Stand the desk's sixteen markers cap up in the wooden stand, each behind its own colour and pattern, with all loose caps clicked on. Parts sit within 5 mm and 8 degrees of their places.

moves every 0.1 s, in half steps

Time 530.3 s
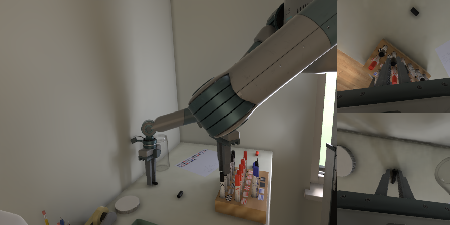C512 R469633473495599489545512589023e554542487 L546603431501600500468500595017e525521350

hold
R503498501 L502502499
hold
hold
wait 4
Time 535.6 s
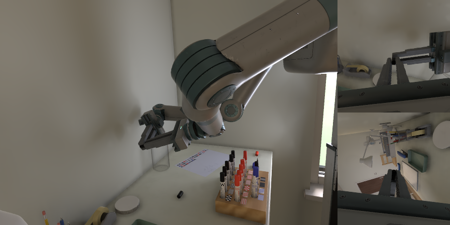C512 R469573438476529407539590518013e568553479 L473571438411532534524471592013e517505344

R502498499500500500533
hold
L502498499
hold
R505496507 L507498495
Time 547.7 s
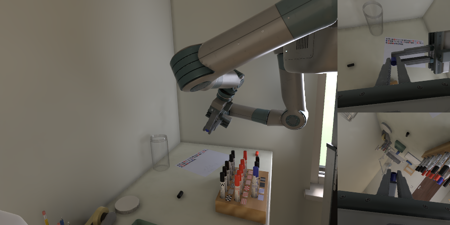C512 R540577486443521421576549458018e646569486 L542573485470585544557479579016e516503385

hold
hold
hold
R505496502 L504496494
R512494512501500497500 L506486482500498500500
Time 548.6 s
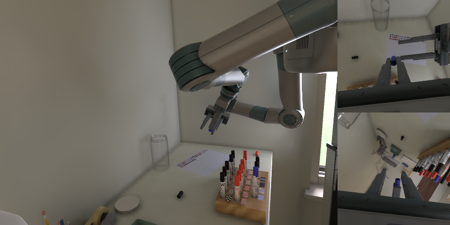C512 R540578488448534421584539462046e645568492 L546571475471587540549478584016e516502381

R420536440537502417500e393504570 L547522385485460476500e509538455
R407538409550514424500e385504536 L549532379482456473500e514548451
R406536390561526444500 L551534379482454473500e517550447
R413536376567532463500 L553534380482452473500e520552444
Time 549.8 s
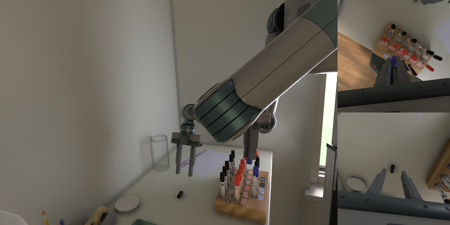C512 R507616451485596477589503454046e602567478 L568587423497600502475497597016e527524350

R479574476512502482500 L522538460493484490500
R488542488 L512526482
L506514493
hold
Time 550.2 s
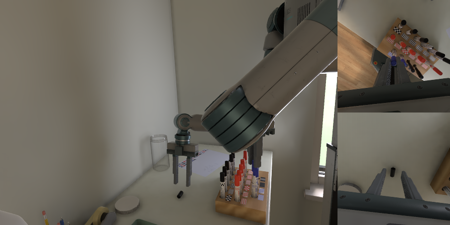C512 R505623449491598481589500454046e595565474 L570591419500600500470500595016e530527345

hold
hold
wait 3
L502498504
hold
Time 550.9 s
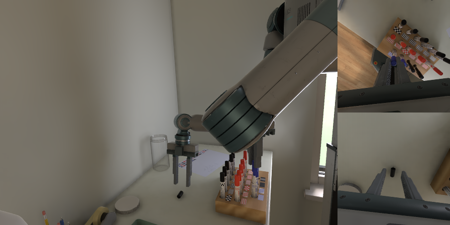C512 R505623449490598481589500454046e595565474 L570591419500600500470500595016e530527345

hold
hold
hold
R500506500500500500480 L503504501
R498514501500498500500 L503510503e498498501
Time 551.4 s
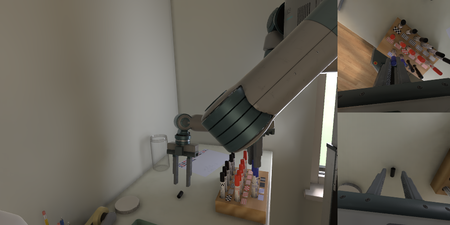C512 R505624449490598481589500454038e595565474 L570591419500600500470500595016e530527345

R497524499500496500500 L503520503
R497530497 L503528501
R498530494 L502532499
R498528494 L503534497
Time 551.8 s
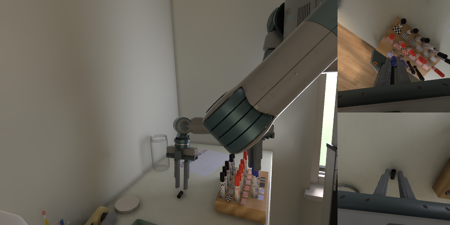C512 R504628449491598481589500455026e594565474 L570595419500600500470500595016e531528345

R499526494 L504530494
R498524496 L502526495
R500520496 L503520497
R499516498 L503514501
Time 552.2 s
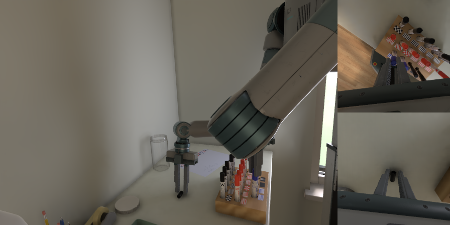C512 R503632448491598481589500455026e594565474 L570600419500600500470500595016e533530343

L501510506
L498508512
L497508514
L497508514
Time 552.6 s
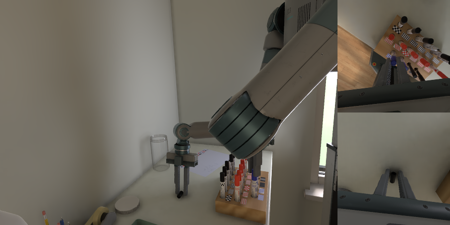C512 R503633448491598481589500455026e594564474 L570600420500600500470500595016e533530344

L498508512
L499510507
L502504499
R502498499 L505504491
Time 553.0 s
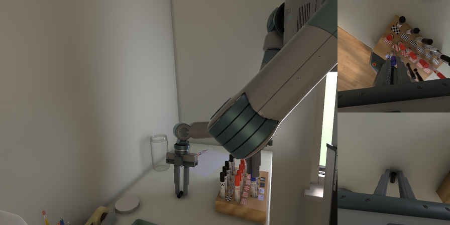C512 R503634448491598481589500455026e594565474 L569602421501600500470500595016e533531345

L506506489e500496489
L505508491
L502506495
hold
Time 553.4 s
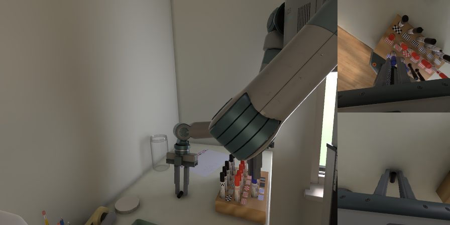C512 R503633447491598481589500455026e594565474 L570603420500600500470500595016e533531344

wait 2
L503510501
L502516499
L502520499
L502524499
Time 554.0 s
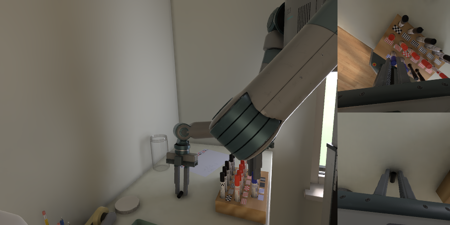C512 R503633447491598481589500455026e594564474 L570603420500600500470500595016e533531344

hold
hold
L502514499
L501508497
L501506497
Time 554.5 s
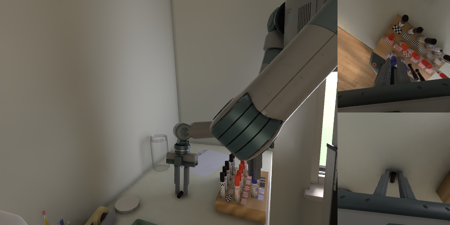C512 R503634447491598481589500455026e594564474 L570603420500600500470500595016e533531344

hold
hold
hold
L503498501
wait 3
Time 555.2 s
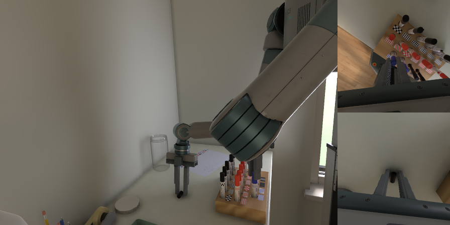C512 R503634447491598481589500455026e594565474 L570603419501600500470500595016e534531344

hold
hold
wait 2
R503498501500500500484 L502498499500500500518
hold
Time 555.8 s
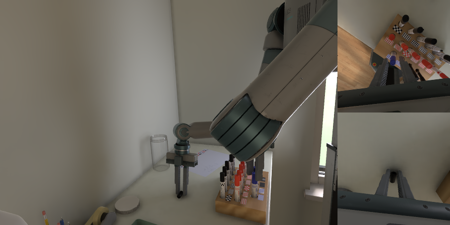C512 R503633447491598481589500455016e594565474 L570603419500600500470500595034e534531344

hold
hold
R503496501 L503496501
R503482503500500500494 L501484502
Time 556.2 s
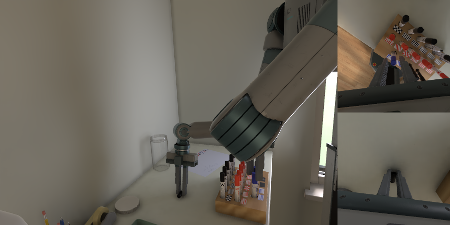C512 R503633448491598481589500455016e594565474 L570603419501600500470500595034e534531343

R504460505499498503500 L497468503501502502500
R508428503491498508500 L478444509504510505500
R513402501478494516500 L452426516510520509500
R519386494460490528500 L414424528517536514500e446418480
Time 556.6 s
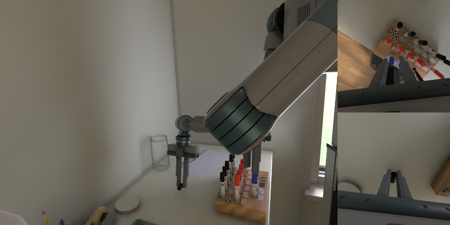C512 R504623448486596475590502457016e597566474 L566595421498600503476496597034e531528344

R525380487444486541500 L384428539525548518500e443400463
R530390483431482551500 L360436549529558522500e446390449
R533402481424480556500 L351440553532562523500e456390438
R535410481419480560500 L347440554532564525500e466394434
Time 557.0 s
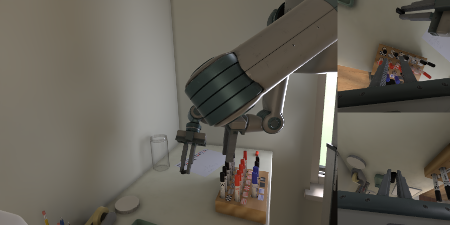C512 R509607445469576443592511463016e612569479 L545585428491598520506481598034e522512337

R536416483417480561500 L349442553532564525500e475402437
R538416486416482562500 L360454553532558523500e483418449
R535422491420484558500 L378472550526550521500e488440466
R530436498435488547500 L412506548520536516500e494478492
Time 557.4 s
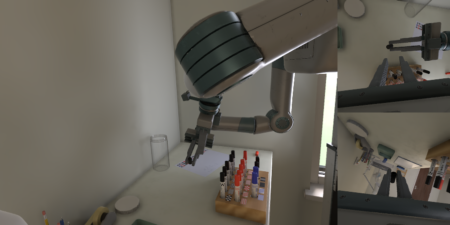C512 R514595442459533415591524466016e625570483 L523579436488592538538469587034e519498329

R522452501454492535500 L444534543513522510500e498508516
R514472503472496521500 L472548536
R507486501 L486544528
L494528516
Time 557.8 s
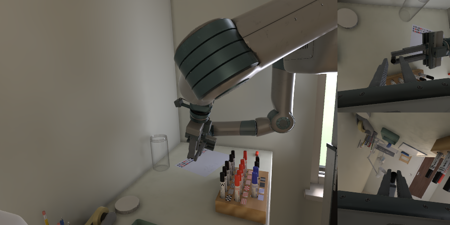C512 R516590442459514410589529464016e627570483 L518585442489590542545466583034e519500332

L499514507
hold
hold
L503500501
hold
